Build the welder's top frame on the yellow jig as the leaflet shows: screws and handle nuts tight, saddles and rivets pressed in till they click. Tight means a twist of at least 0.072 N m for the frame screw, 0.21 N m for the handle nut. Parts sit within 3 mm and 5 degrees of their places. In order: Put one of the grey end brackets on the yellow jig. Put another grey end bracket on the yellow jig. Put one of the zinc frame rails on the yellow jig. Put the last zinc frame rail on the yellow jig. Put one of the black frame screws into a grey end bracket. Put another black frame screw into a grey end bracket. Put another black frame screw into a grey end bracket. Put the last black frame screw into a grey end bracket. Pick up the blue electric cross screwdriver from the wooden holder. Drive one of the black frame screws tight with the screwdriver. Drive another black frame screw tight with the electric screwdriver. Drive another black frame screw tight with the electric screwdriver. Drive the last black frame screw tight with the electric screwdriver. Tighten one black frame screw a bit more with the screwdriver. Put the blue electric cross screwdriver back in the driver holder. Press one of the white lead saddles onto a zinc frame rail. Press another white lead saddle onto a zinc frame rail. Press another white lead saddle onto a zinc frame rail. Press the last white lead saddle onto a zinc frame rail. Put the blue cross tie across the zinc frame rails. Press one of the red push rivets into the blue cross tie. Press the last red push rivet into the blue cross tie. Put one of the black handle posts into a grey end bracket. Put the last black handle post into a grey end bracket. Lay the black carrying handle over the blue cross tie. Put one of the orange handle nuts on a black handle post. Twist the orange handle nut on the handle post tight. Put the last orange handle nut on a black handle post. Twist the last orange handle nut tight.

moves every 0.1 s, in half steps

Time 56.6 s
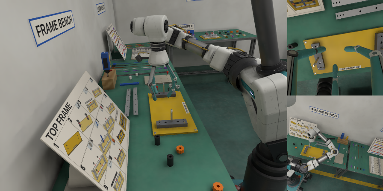C527 R507599446501600500564500577059t500464699i531518700m469518700e534551525

R475492546502542501500
R476492547502542501500
R475492549502542501500
R475492549500544500500
R475492549500544500500
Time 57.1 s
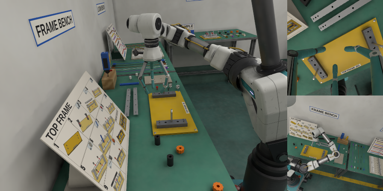C527 R501597457501600500586500551059t500464699i531518700m469518700e540551531

R477492550502544501500
R477492550502544501500
R475492549502542501500e528500520
R475492549502542501500e529494518
R476492547502542501500e530488516
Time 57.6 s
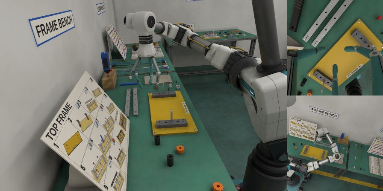C527 R496596469500600500598500520059t500464699i531518700m469518700e546551535

R481492538500536500500
R485492528500528500500
R491494516
hold
R500498500502502501500
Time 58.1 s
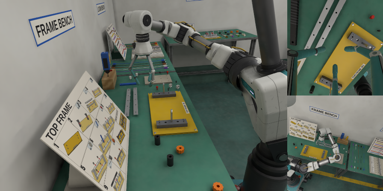C527 R493595474501600500600499505059t500464699i531518700m469518700e549550536

hold
R502498497
R501498498
R495510504
R485524511
R471544524e506518509
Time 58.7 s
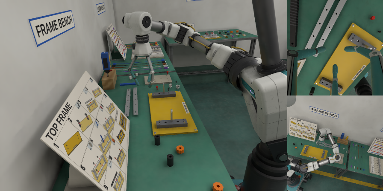C527 R492598476500600500600500504059t500464699i531518700m469518700e549551537

R461558531
R457566536
R456568538
R456568538
R455566536
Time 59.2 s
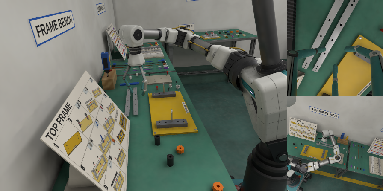C527 R482612484501600500600499504059t500464699i531518700m469518700e549557538

R462556529
R471542524
R485522511
R495508504
hold
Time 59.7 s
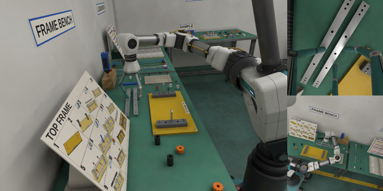C527 R476621489501600500600499504059t500464699i531518700m469518700e548560538

R501498498
hold
Rt500506500i507504500m493504500
Rt500505501
Rt500505501i507504500m493504500
Rt500505501i504503500m495503500
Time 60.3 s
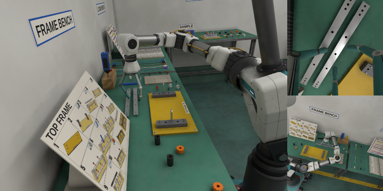C527 R476621489500600500600500504067t500469700i538522700m462522700e548561538

Rt500507500m497502500
Rt500507500
Rt500507499i501500500
Rt500507499
hold
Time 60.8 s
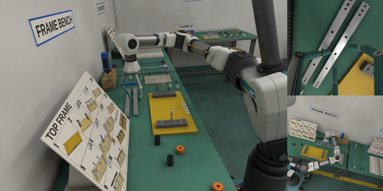C527 R476621489500600500600500504062t500481700i540523700m460523700e548561538

hold
hold
R501504498
R501510498
R502516497
R502516497
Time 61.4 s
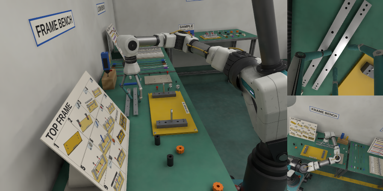C527 R476624489500600500600500504061t500482699i540523700m460523700e548561539

R502516497
R504514498
R504510498
hold
hold
R501500498m499501500
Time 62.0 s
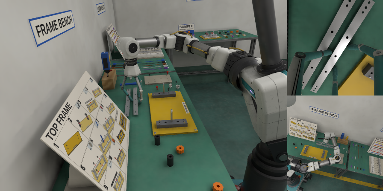C527 R476626489500600500600500504061t500482699i540523700m460523699e549562539

Rm498502500
Rt500503501i492496500m507497500
Ri492495499m507496500
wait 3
Ri498498500
Ri496498500
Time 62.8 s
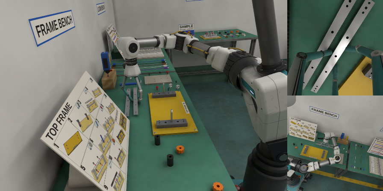C527 R476626489500600500600500504049t500484701i532519699m466520699e549562539

Ri495497499
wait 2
Ri500498500
hold
R501498498i501499500
R501494498t500501500
R501492498i501499500
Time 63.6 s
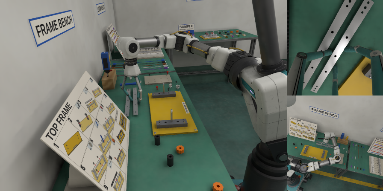C527 R476626489500600500600500504047t500484701i530518698m467519699e549562539

R502490497
R502488497t500501500i495497499
hold
Ri495497499
Rt500502500
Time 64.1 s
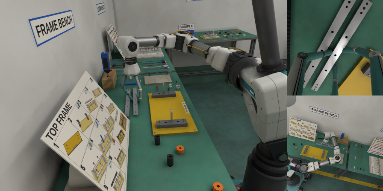C527 R476624489500600500600500504043t500485701i526515697m467519699e548562539

hold
Rt500502501
hold
R502490497
R504480498
R503470500t500502499i499499500e501486498
R501464498t500501500
